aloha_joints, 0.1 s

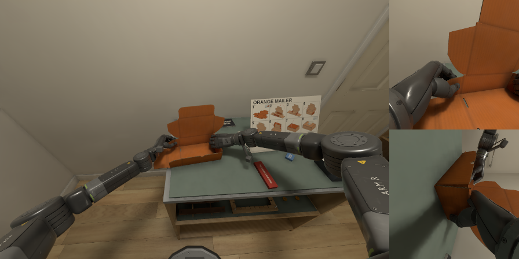R joints 87 33 -120 67 -2 23 27, 628 -129 838, 70 18 -70, -24 97 1, 9, tips 14 42 123, 21 69 124, 4 65 125, -13 64 121, -28 68 109. L joints 43 37 -62 84 -19 -17 123, 620 114 854, 45 -67 -58, -89 -26 -38, 0, tips 19 -43 123, 22 -56 126, 4 -51 125, -12 -46 122, -27 -47 108. Torso joints 297. Base. Head 0 38. Camera 93 1 1397, 77 0 -64, 0 -100 0
[0.748, 0.646, -1.077, 1.463, -0.335, -0.300, 2.150, 0.00, 0.019, -0.043, 0.123, 0.022, -0.056, 0.126, 0.004, -0.051, 0.125, -0.012, -0.046, 0.122, -0.027, -0.047, 0.108, 1.512, 0.580, -2.088, 1.178, -0.041, 0.408, 0.469, 0.10, 0.014, 0.042, 0.123, 0.021, 0.069, 0.124, 0.004, 0.065, 0.125, -0.013, 0.064, 0.121, -0.028, 0.068, 0.109, 0.297, 0.000, 0.000, 0.000, -0.002, 0.664]

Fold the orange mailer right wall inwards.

[0.752, 0.644, -1.084, 1.458, -0.329, -0.298, 2.149, 0.00, 0.014, -0.069, 0.109, 0.018, -0.028, 0.112, 0.004, -0.044, 0.121, -0.011, -0.043, 0.120, -0.027, -0.047, 0.108, 1.430, 0.585, -2.019, 1.151, -0.048, 0.409, 0.373, 0.00, 0.016, 0.054, 0.119, 0.020, 0.068, 0.124, 0.004, 0.061, 0.124, -0.013, 0.063, 0.121, -0.028, 0.068, 0.109, 0.296, 0.000, 0.000, 0.000, -0.003, 0.663]
